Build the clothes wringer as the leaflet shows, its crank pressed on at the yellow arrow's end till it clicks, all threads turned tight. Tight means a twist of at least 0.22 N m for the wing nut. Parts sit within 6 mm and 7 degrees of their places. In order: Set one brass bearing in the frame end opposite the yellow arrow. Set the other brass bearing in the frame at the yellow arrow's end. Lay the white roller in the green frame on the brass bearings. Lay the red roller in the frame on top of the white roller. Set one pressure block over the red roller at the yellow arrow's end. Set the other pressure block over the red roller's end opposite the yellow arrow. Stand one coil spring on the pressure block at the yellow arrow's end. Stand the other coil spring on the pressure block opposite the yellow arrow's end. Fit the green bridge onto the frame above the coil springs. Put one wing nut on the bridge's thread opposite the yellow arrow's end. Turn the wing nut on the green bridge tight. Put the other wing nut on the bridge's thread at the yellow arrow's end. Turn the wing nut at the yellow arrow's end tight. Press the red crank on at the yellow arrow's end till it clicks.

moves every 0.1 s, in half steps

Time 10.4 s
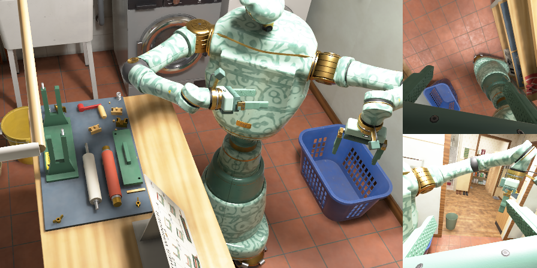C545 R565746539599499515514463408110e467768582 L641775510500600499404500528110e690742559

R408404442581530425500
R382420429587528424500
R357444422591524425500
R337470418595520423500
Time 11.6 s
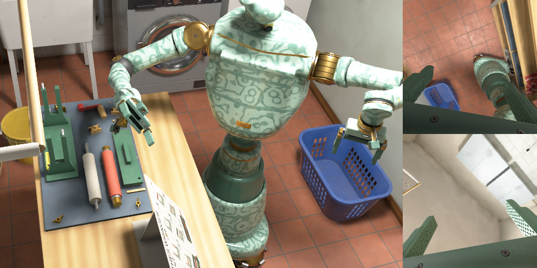C545 R474766511525474407565576496110e449802628 L641775510500600499404500528110e690742559

R418636551586496428500e492504590
R421628568582500439500e490488588
R410612580576506458500e489476584
R391594586567512483500e489468573
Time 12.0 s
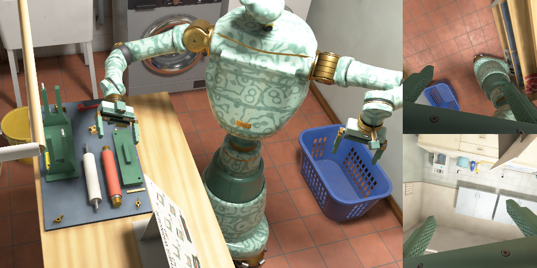C545 R457791525521518404588538527110e447800646 L641775510500600499404500528110e690742559

R369576590558514506500e492464562
R352564596555514521500e494462552
R343556609553514529500e495462544
R346552624555512530500e496462540
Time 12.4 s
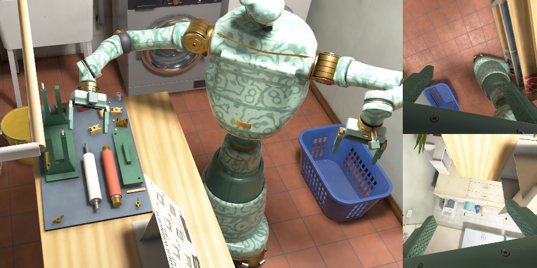C545 R427804546507555417586539533110e446793658 L641775510500600499404500528110e690742559

R358544634556508528500
R376534640554506523500
R392524641553504519500e498468522
R408514642550500516500e496464520
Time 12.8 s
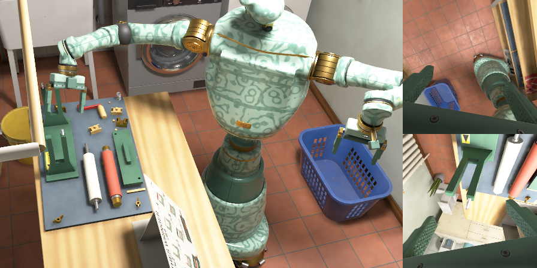C545 R403811575495581442581537545110e446787664 L641775510500600499404500528110e690742559

R420504641549498512500e498466518
R434496635545498509500e497468514
R445490628542496506500e496468509
R455486619540494504500e497472505
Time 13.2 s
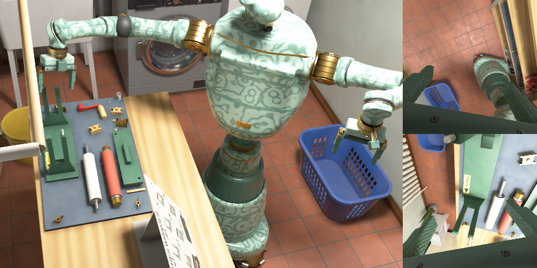C545 R392810599492593464579528555110e446781667 L641775510500600499404500528110e690742559

R463482611536494503500e497476504
R471482602533494501500e499480504
R477480593529492500500e499480504
R481480584527492499500e499478504
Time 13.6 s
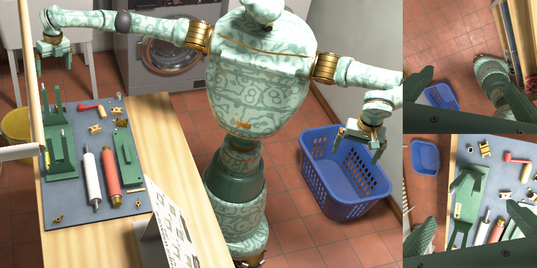C545 R386807620493599485575515564110e445777668 L641775510500600499404500528110e690742559

R485482574525492499500e496480499
R489484563521494498500e498486500
R491484553516494499500e498490500
R491486543515494499500e498490498
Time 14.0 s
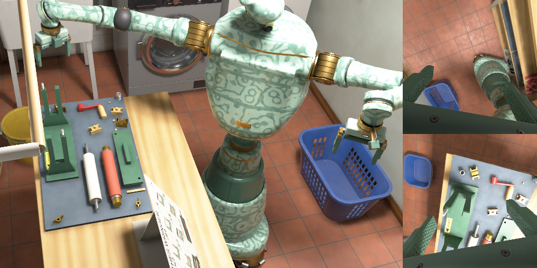C545 R383803635494600500571504570110e445774668 L641775510500600499404500528110e690742559

R495488536511496498500e500492500
R497492526508498500500e502496502
R498494518506498501500e500498502
Re498498500
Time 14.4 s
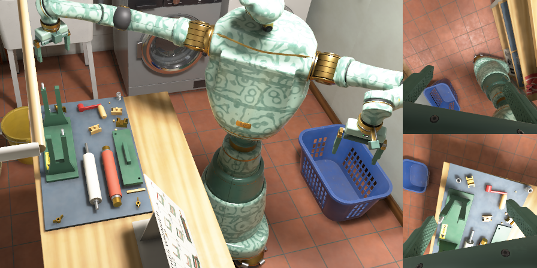C545 R382802639495600505570500571110e445773668 L641775510500600499404500528110e690742559

hold
hold
R499524504500500500460 L480510510501508504500
R496550507500500500460 L457524520502516511500
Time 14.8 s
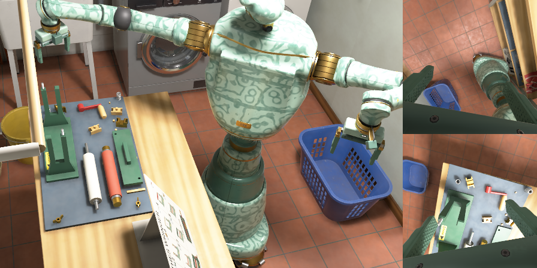C545 R382805640495600505570500571093e445774669 L638777511498600499405498531110e690742559

R496576511500500500460 L435538530503524515500
R496590511500500500469 L417544536504530521500
R498600510 L406550542503534523500
R498602508 L403554544501536525500
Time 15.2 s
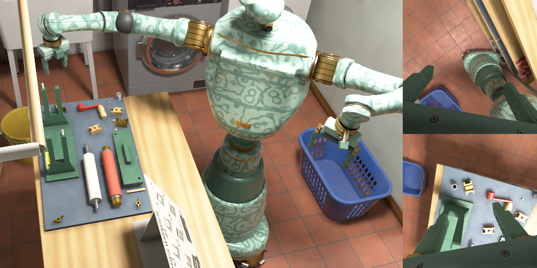C545 R381824642495600506570499571062e447780672 L621786519485599503415485551110e689747555

R499598504 L401554545499536526500
R500592502e504518503 L401552545498536528500
R500588500e504512501 L401552545496536528500
R500586498 L401552545496534528500
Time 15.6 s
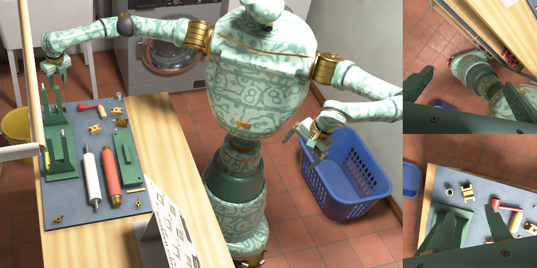C545 R381841642495600506570499571046e448784672 L603796527471595507432474569110e686753550

R501584494498498500500 L399552545494534527500
R501582494 L399552545492534529500
R501572494 L401552545490532531500
R501556494 L403552546490532531500
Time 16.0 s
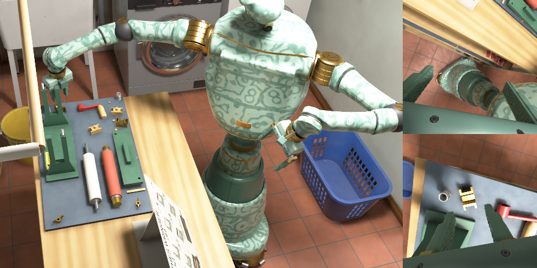C545 R381860641496600505569499572046e447786669 L580809537454588512459467585110e678761543

R501530496 L403552544488532530500e451550468
L401552543488530530500
L401552543486530530500
L401550545483528531500
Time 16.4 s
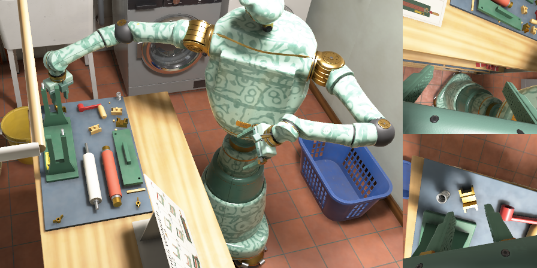C545 R381862640495600505569500572046e447788667 L560820546440578517486470594110e667772536

L401550545483526531500
L403550546483526531500
L403550544481526531500
L403550544479524532500
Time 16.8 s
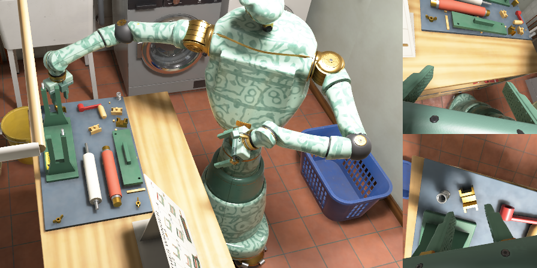C545 R381862640495600505569500572046e447788667 L539830555428566520510481598110e652788534

L406550542477522532500
L414546540480520529500
L430536533483514523500
L449526522486510518500
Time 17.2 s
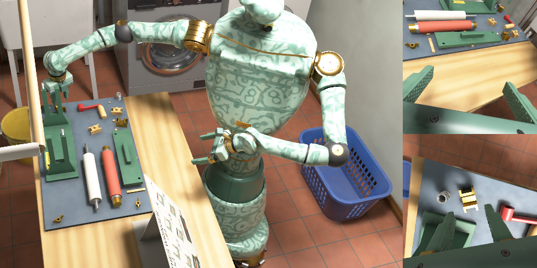C545 R381862640495600505569500572046e447788667 L523838563420555522525497597110e639803538

L473516513
L491506504497502504500
hold
hold
